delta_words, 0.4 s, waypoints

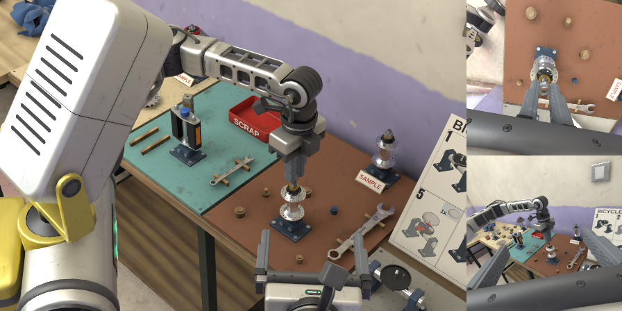R 99 644 554, 9 8 99, 100 -3 -9, 110. L 117 874 935, 0 100 0, 73 0 68, 16. Base. Camera 1035, 0 66 75, 100 1 0

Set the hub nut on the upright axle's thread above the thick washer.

R right 0 L left 1 down 10 away 1 tipaway 0 close 5 B500500500
